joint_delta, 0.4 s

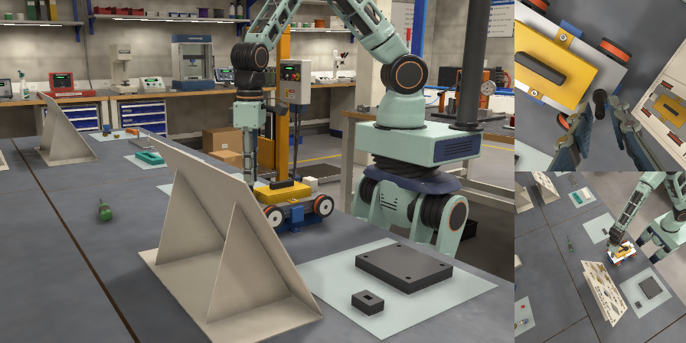R joints 33 37 36 107 -30 46 -117, 505 -42 144, 0 0 -100, 69 72 0, 24. Torso joints 442. Base. Camera 1074 887 442, -52 -82 -26, -84 54 0

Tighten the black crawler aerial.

R580543611500406537080500 B500500500
